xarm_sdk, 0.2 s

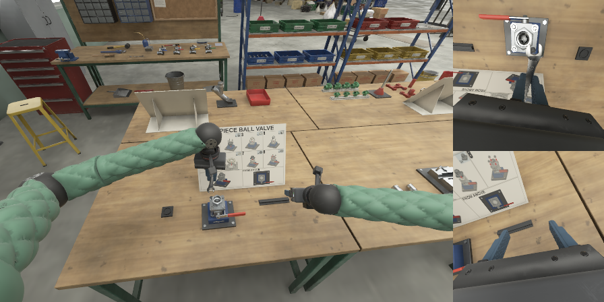R 589 -285 136, 64 0 -77, 0 -100 0, 81. L 635 56 174, 0 0 -100, 7 100 0, 13. Base. Head 0 42. Camera 146 -3 764, 74 0 -68, 0 -100 0
right.set_servo_cartesian([589.1, -285.3, 136.1, -179.8, -39.9, -0.3])
right.set_gripper_position(628)
left.set_servo_cartesian([635.2, 55.6, 174.1, -179.9, 0.0, 176.1])
left.set_gripper_position(102)
base.move(0.0, 0.0, 0.0)
head.move(-0.1, 42.0)

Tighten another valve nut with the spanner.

right.set_servo_cartesian([588.9, -285.1, 136.2, -179.7, -39.9, -0.3])
left.set_servo_cartesian([630.4, 36.6, 176.7, -180.0, -0.1, 162.1])
left.set_gripper_position(0)
base.move(0.0, 0.1, 0.0)
head.move(-0.1, 41.9)
